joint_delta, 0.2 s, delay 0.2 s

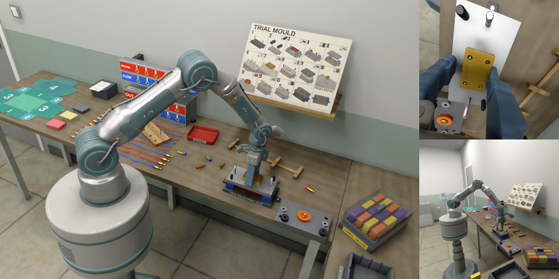R joints 28 51 92 3 34 46, 573 -280 81, 5 1 -100, 97 24 5, 62. Torso joints 307. Camera -377 -811 1059, 62 51 -60, 65 -76 2

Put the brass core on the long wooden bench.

R501500501501500499478
